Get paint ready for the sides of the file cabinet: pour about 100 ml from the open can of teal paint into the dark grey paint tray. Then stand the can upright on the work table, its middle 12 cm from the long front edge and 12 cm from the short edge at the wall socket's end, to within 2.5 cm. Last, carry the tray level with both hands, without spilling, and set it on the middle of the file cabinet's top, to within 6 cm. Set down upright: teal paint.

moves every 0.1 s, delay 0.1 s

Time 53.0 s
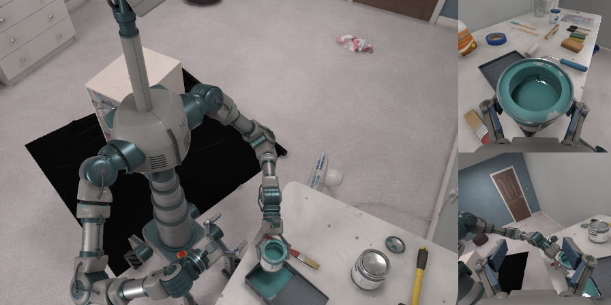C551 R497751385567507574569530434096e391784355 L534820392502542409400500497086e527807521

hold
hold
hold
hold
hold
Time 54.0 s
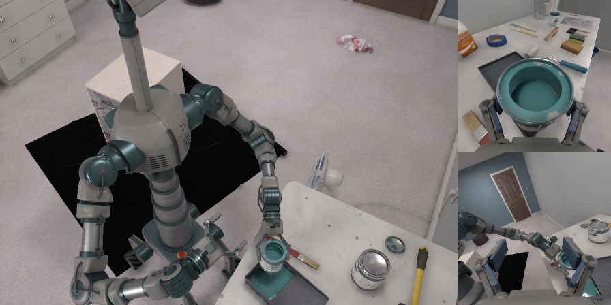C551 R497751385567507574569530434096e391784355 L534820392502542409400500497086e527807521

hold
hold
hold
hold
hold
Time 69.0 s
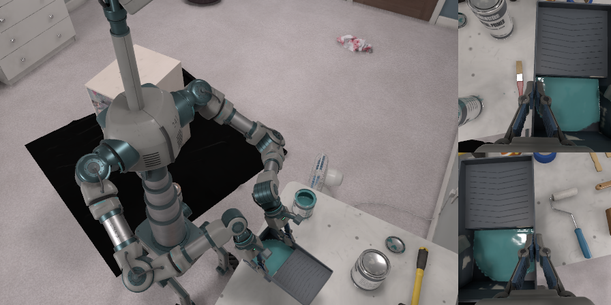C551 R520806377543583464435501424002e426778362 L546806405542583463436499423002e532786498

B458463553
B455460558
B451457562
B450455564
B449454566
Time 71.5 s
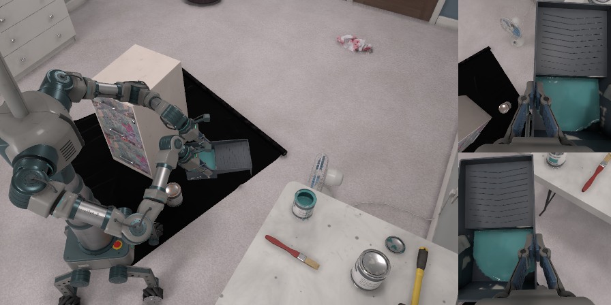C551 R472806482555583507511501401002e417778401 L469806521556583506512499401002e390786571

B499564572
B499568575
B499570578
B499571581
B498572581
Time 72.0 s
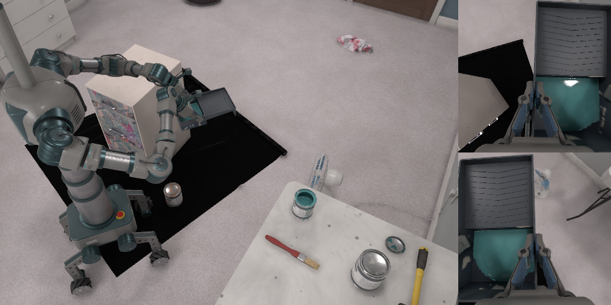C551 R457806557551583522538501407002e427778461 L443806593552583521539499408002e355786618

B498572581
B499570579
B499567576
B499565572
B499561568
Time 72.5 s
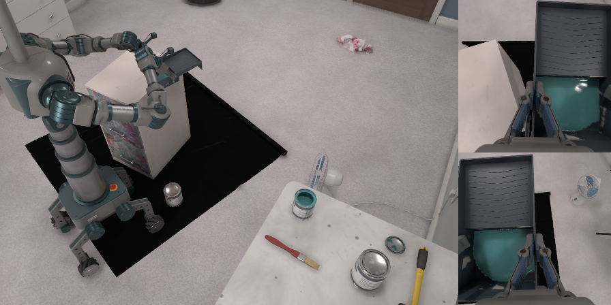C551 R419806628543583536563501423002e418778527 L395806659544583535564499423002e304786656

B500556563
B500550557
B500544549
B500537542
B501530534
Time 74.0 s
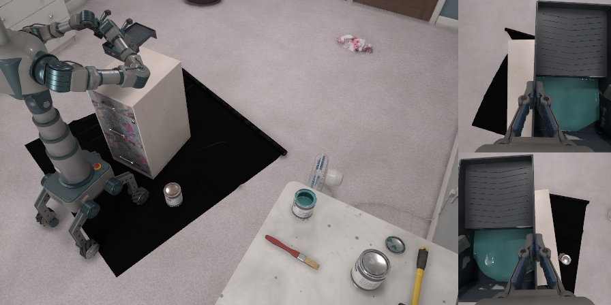C551 R366806682531583547582501443002e389778591 L334806705532583546583499444002e241786679

R496520499 L496520499
R495528499 L496528499
R494537499 L494537498
R492541499 L493541498
R491544499 L493544498
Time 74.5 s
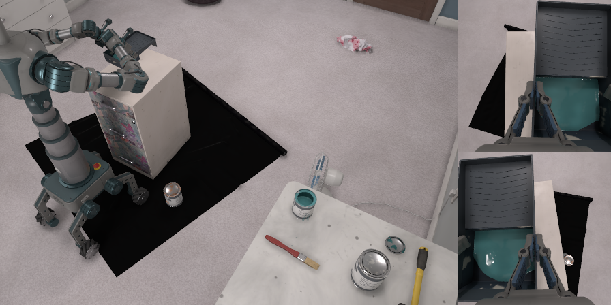C551 R363822682531583546582501443002e387784589 L332822705532583546583499445002e237791676

R491543500e493508501 L493543498
R492541500e494505502 L494541497
R494536499e492507502 L496536497
R495529499e493505502 L498529497
R496519499e497499505 L499520497
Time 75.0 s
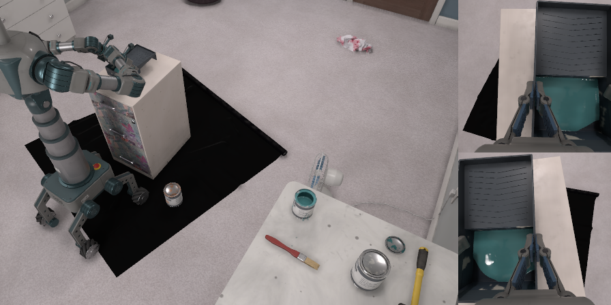C551 R360845682531583546582501443002e382790588 L329844705531583546583500445002e232799670

R497511499e499497505 L500511497
R498504500 L501504497
L502500497
L502498497
hold
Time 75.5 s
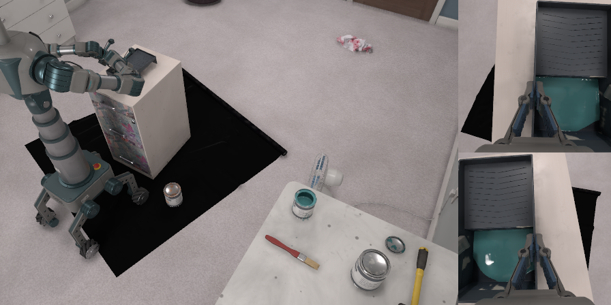C551 R360850682531583546582501443002e382790589 L328850705531583547583500445002e232801668

hold
R499498500 L502498497
R499501500 L502501497
R499502499 L502503497
R498502499 L502503497
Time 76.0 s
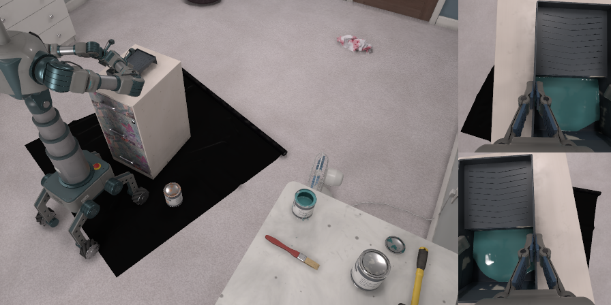C551 R360851682531583546582501443002e381790589 L328851705531583547583500445002e232801668

R498503500 L501503497
R500498499500500500500 L500498499500500500500
R499497499 L501498498
hold
hold
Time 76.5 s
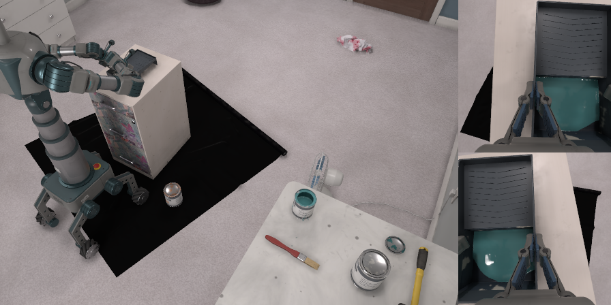C551 R360852682531583546582501443002e381791589 L328852705531583547583500445002e232801668

hold
hold
R499498500501499500500 L501498498500501499500
L501499497
hold
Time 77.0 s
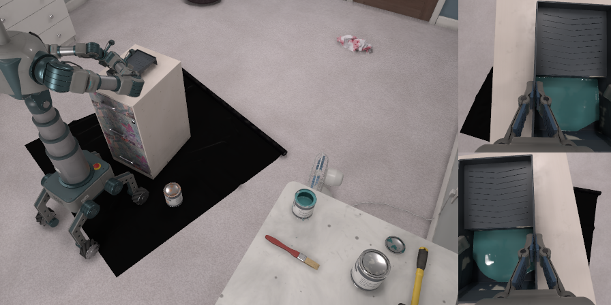C551 R360852682531583546582501443002e381791589 L328852705532583547583499445002e232801668

L502499497
hold
hold
R499499500500500500528 L502499498500501500528
hold
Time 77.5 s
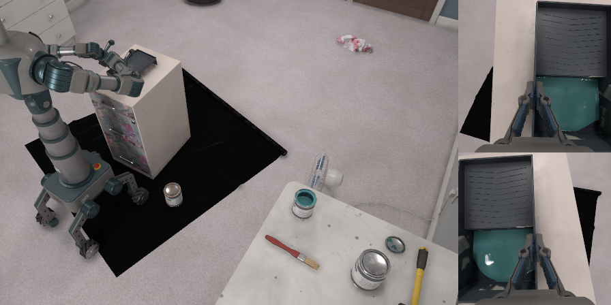C551 R359852682531583546582501443003e381791589 L328852705532583546583499444009e232801668

hold
L500498499
hold
hold
R500496498 L499496498
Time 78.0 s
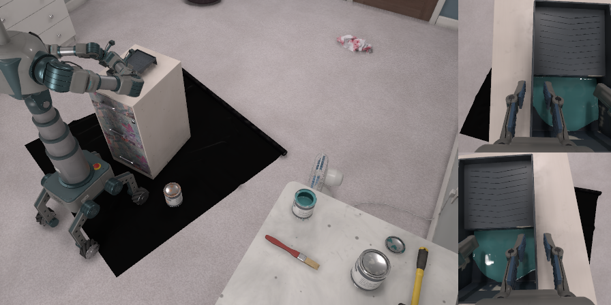C551 R359852682531583546582501443034e381791589 L329852705532583546583499444034e232801668

R499492498 L499492497
R498485496 L498486496
R497477493 L496478495
R495470490500500500507 L493470492500500500507
R494465486 L489464489
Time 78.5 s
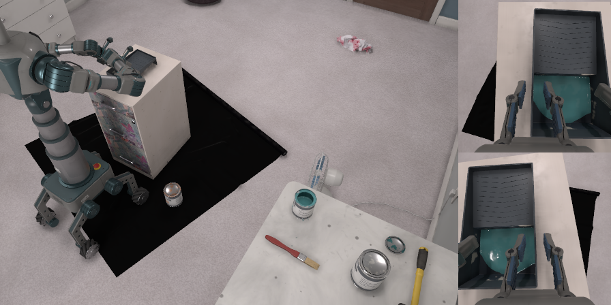C551 R358845680531583547582501443034e383790588 L327845703532583546583499444034e231800669

R494461481500500500521 L485461487500500500521
R493460476 L481460486
R494464475500500500517 L480463485500499500517
R494469477 L481467486
R495475481499500500507 L485475489499500501507
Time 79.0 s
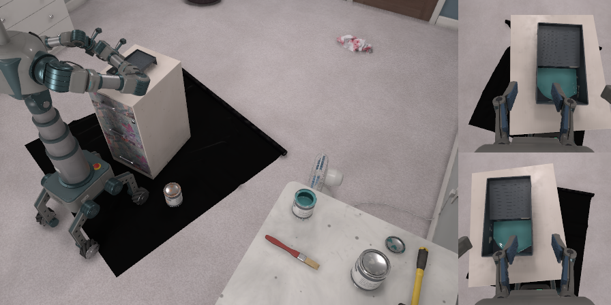C551 R355825669531583547582502443067e390785584 L318825695533582547583499444066e223796672

R497483487 L490483493
R499490492 L495490495
hold
hold
hold
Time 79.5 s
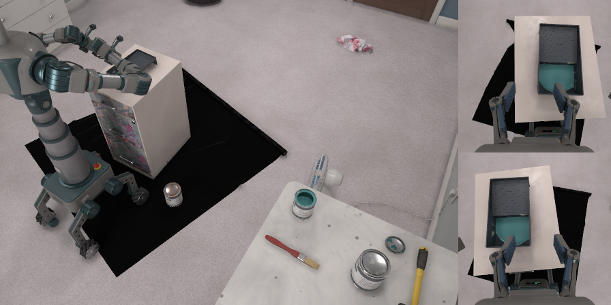C551 R354819665531583547582501443070e392783583 L314819693532583546583499444070e220794673

hold
hold
hold
hold
hold
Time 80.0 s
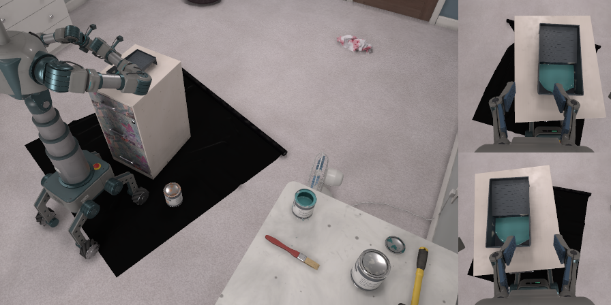C551 R354819665531583546582501443070e392783583 L314819693532583546583499444070e220794673

hold
hold
hold
hold
hold
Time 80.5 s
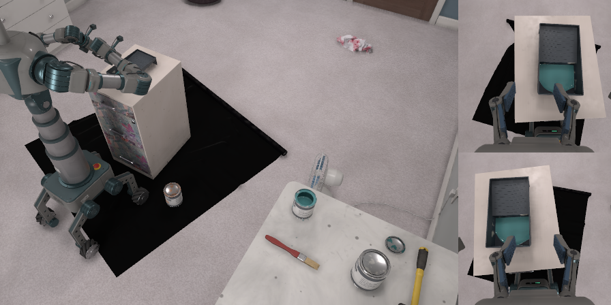C551 R354819665531583546582501443070e392783583 L314819693532583546583499444070e220794673

hold
hold
hold
hold
hold
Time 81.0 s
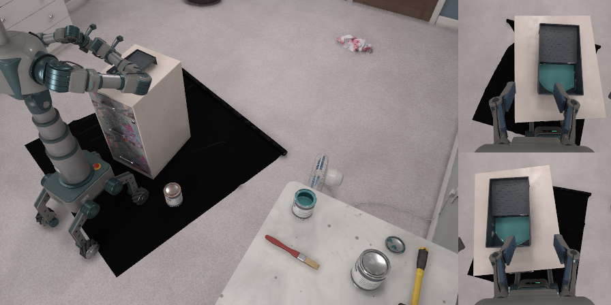C551 R354819665531583546582501443070e392783583 L314819693532583546583499444070e220794673

done
